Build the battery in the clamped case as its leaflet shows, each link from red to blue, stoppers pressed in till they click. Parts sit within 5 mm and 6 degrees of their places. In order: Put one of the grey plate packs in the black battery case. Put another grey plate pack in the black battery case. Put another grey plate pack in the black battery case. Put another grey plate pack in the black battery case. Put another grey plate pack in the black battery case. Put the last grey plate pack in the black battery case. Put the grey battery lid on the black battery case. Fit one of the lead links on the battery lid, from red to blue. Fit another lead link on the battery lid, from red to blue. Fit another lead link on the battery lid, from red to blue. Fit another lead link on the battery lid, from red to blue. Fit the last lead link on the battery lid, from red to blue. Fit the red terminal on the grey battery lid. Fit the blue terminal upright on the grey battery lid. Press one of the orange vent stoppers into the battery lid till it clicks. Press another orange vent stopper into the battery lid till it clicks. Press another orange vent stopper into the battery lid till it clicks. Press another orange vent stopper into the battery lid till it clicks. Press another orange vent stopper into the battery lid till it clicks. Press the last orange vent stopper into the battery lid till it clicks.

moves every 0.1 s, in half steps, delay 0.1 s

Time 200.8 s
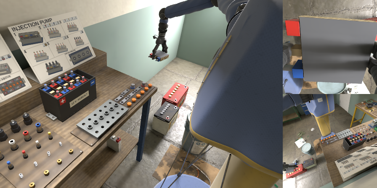C537 R555689652500600500569500572130t500423678i515575679m485575679e634554593

R501452501e479454502
R501448501e482456502
R501452501e482460502
R503456500e482462502
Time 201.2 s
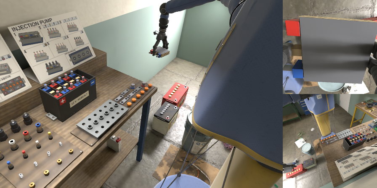C537 R555680652500600500569500572130t500423678i515575679m485575679e634545593

R503456500e480460503
R503452500e482458502
R501448499e482456502
R503446500e482454502
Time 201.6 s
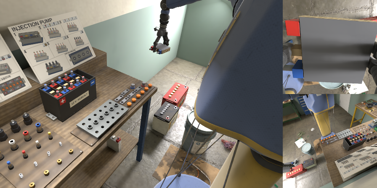C537 R555672652500600500569500572130t500423678i515575679m485575679e634536593

R503448500e480454503
R504448501e480452503
R503452500e479456502
R501450501e480458500
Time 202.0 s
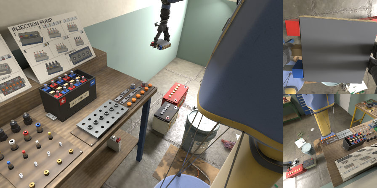C537 R555663652500600500569500572130t500423678i515575679m485575679e634527593

R501450501e479456502
R503452500e479454502
R504458498e477456503
R503462500e476462502
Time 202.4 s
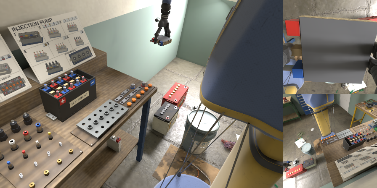C537 R555654652500600500569500572130t500423678i515575679m485575679e634518593

R501470501e477472500
R501478501e479484502
R503488500e480494503
hold
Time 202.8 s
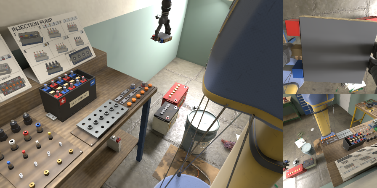C537 R555649652500600500569500572130t500423678i515575679m485575679e634511593

hold
hold
hold
R497494492
R487494479
